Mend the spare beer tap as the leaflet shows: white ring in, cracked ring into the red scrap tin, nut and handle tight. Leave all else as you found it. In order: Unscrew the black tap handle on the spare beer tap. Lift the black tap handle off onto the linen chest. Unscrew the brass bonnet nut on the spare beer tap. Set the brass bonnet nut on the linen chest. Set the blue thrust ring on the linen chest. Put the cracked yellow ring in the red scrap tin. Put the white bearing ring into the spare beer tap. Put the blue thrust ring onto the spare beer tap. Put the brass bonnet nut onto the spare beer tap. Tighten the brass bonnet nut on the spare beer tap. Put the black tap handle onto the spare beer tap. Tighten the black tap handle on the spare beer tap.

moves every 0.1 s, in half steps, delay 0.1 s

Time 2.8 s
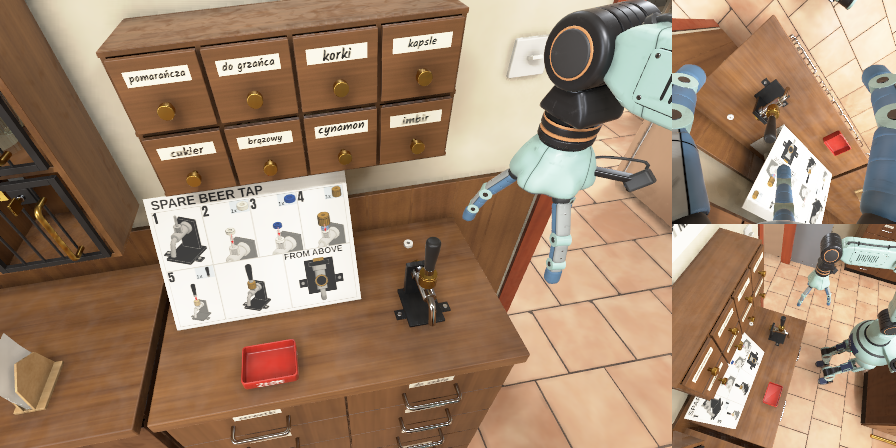C544 R561601345501600500415501447142t500418647i571541647m429541647e591543264

hold
B505501495
B517502482
B533503466
B546504454
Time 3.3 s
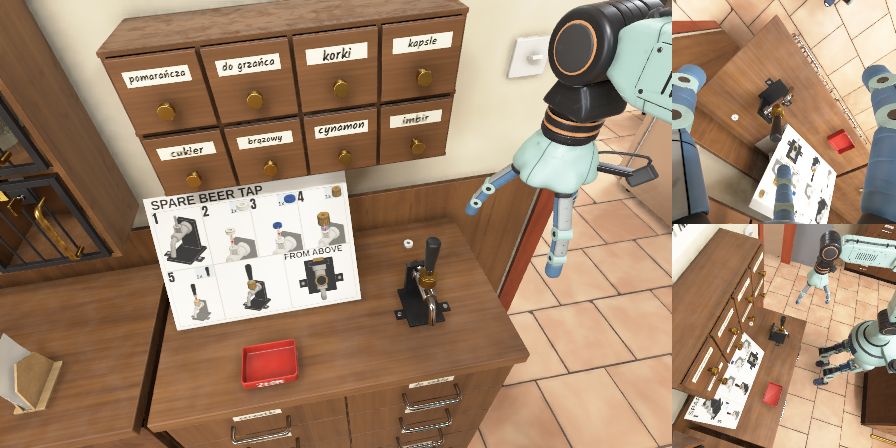C544 R562600349500600501413500450142t500418647i571541647m429541647e590543267

B552504448
B549504450
B541504458
B527503472
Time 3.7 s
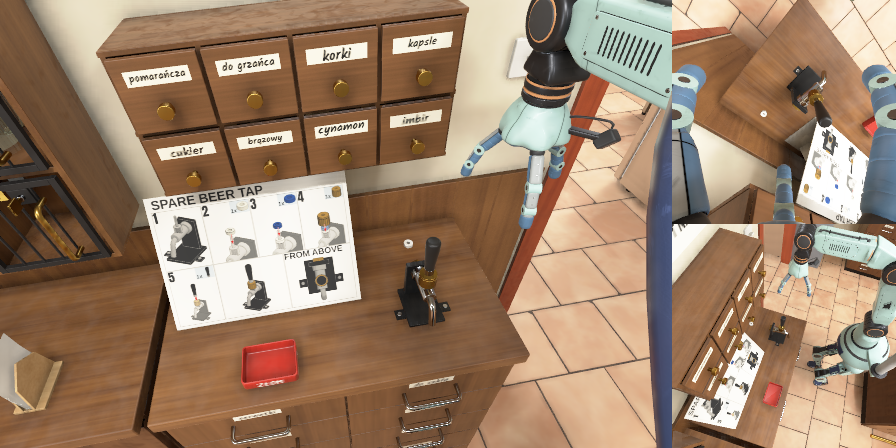C544 R565601372501600500407500463142t500418647i571541647m429541647e582543285

hold
hold
hold
hold
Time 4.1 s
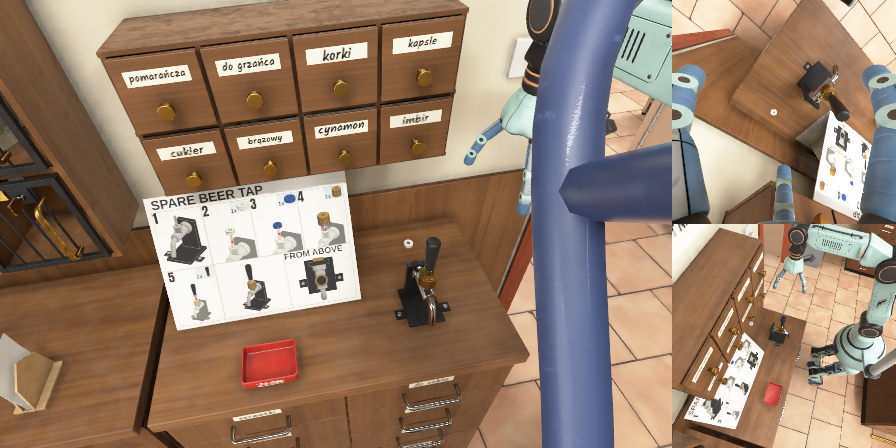C544 R567601376500600500406500466142t500418647i571541647m429541647e580543292

hold
hold
hold
R501500498500504500500t500501500i499500500m501500500
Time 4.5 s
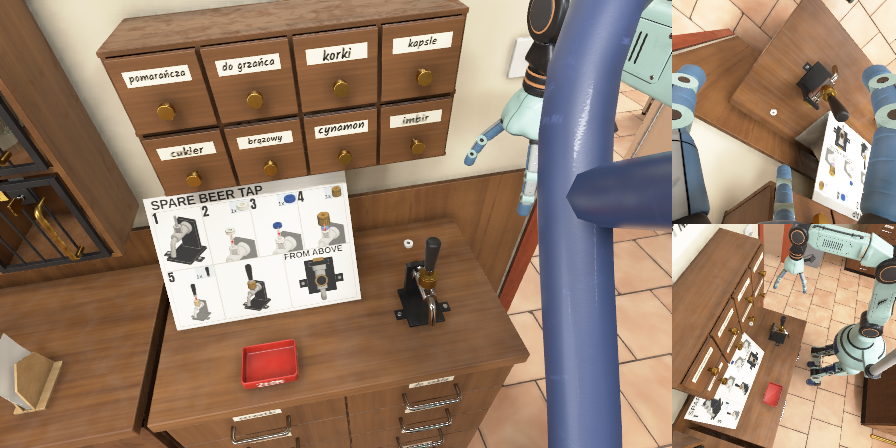C544 R567601376501600500406500466142t500418647i571541647m429541647e580543291

R492498498500520500500t500512500i490494500m510494500
R482498496500540500500
R473496492500562500500t500511500i491495500m509495500
R466496489500580500500t500507499i491495499m509495499
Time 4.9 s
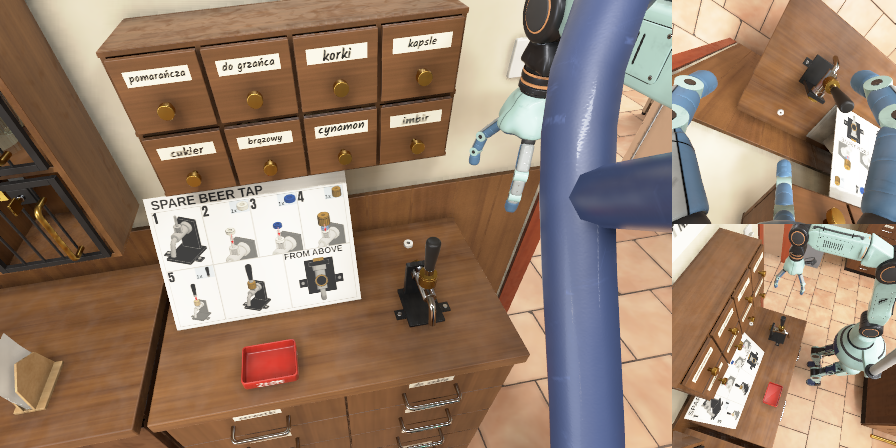C544 R565601376501600500401501487126t500429647i562535647m438535647e580543291

R464494488500590500500t500506500i491495500m509495500
R463494490499592502500t500505500i491495500m509495500
R463496490499592502500t500506500i490494500m510494500
R464496488500592500500t500507500i490494500m510494500
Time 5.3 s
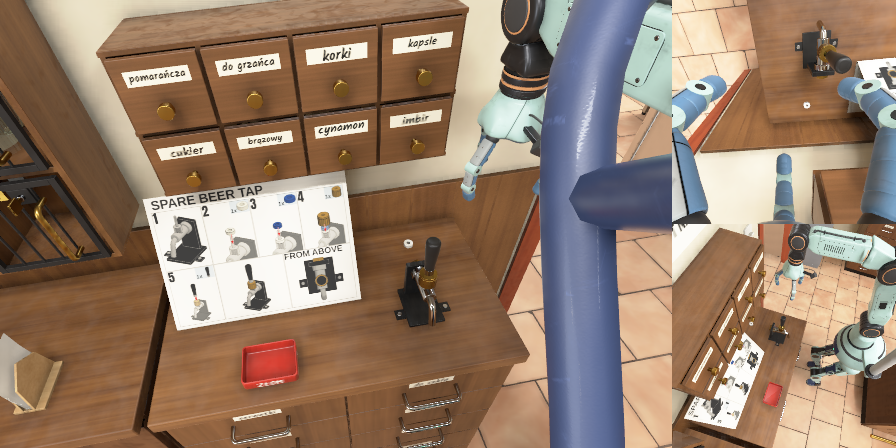C544 R557599373500600500414500552106t500436647i552530647m448530647e578543290

R462496488500592500500t500508500i490494500m510494500
R462494488499592502500t500508500i490494500m510494500
R463494490499592502500t500508500i490494500m510494500
R463496490499592502500t500508500i490494500m510494500
